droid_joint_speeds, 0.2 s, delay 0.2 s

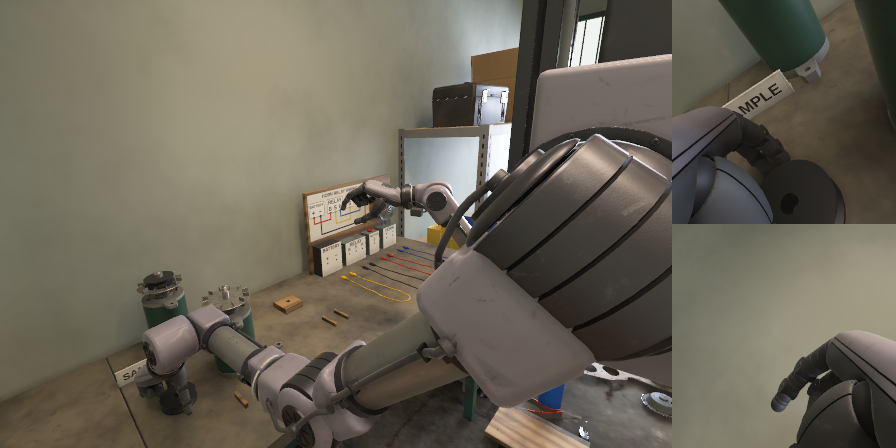R joints 9 14 136 30 -56 -4, 544 -221 334, 71 28 -64, 60 25 76, 22, tips 15 21 124, 23 72 125, 5 44 74, -11 40 66, -27 37 60. L joints 37 -1 57 0 -57 2, 685 250 16, -1 -4 -100, -100 -1 1, 85, tips 15 3 125, 25 -97 125, 5 -97 125, -11 -40 66, -27 -38 60. Torso joints 479. Base. Camera 35 449 556, 62 -73 -29, -77 -63 -6

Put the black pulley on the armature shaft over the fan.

[0.00, 0.00, 0.00, 0.00, 0.00, 0.00, 0.77, 0.000, 0.000, 0.000, 0.000, 0.000, 0.000, 0.000, 0.000, 0.000, 0.000, 0.000, 0.000, 0.000, 0.000, 0.000, 0.00, 0.00, 0.00, 0.00, 0.00, 0.00, 0.23, 0.000, 0.000, 0.000, -0.001, 0.012, 0.000, 0.000, 0.011, 0.000, 0.000, 0.000, 0.000, 0.000, 0.000, 0.000, 0.000, 0.000, 0.000, 0.00]
